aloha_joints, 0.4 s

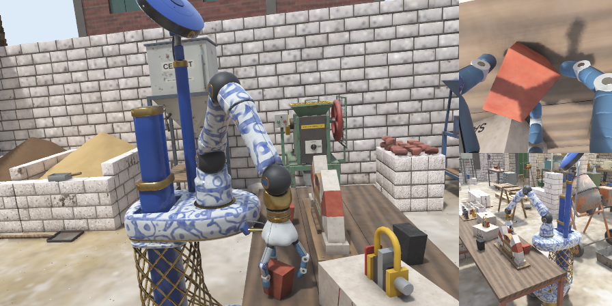R joints 63 36 8 107 -7 38 -103, 303 -379 48, 0 1 -100, 62 79 0, 83, tips 0 -62 146, 37 22 147, -37 22 146. Torso joints 481. Base. Camera 315 -1155 524, -15 97 -19, 99 14 -8
[1.107, 0.624, 0.134, 1.865, -0.123, 0.665, -1.806, 0.58, 0.000, -0.062, 0.146, 0.037, 0.022, 0.147, -0.037, 0.022, 0.146, 0.481, 0.000, 0.000, 0.000]

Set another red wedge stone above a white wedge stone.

[1.107, 0.621, 0.134, 1.867, -0.123, 0.663, -1.805, 0.38, 0.000, -0.042, 0.147, 0.025, 0.015, 0.148, -0.025, 0.015, 0.148, 0.481, 0.000, 0.000, 0.000]
